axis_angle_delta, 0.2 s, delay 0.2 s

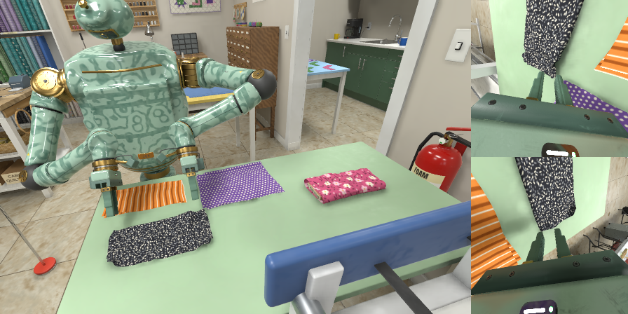R 442 -79 868, 58 -1 -82, 82 -1 58, 22. L 442 165 867, 58 0 -81, -81 0 -58, 22. Base. Camera 1028 171 1338, -84 19 -51, 25 97 -5

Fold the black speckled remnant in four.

right position: 0.1 0.0 1.5; rotation: 0.05 1.00 -0.03 5.4
left position: 0.1 0.0 1.6; rotation: -0.08 1.00 0.00 5.5
base: 0.0 0.0 0.0
